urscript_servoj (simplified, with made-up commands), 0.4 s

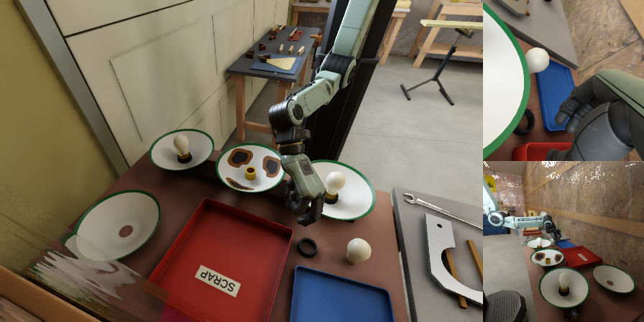R joints 20 13 82 36 -70 -81, 644 -82 940, 25 -12 -96, 62 78 6, 36, tips 20 30 148, 30 85 149, 8 85 149, -13 48 79. Torso joints 838. Base. Camera 1023 -114 1460, -69 -23 -69, -32 95 -1
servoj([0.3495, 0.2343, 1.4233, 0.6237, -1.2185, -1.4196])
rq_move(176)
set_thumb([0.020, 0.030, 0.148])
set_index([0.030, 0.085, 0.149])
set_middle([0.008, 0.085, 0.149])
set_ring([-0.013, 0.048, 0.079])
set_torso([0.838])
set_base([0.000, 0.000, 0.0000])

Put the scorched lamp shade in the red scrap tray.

servoj([0.2703, 0.3249, 1.4083, 0.1719, -1.4922, -1.2336])
rq_move(184)
set_thumb([0.020, 0.032, 0.149])
set_index([0.031, 0.082, 0.150])
set_middle([0.008, 0.080, 0.150])
set_ring([-0.013, 0.048, 0.080])
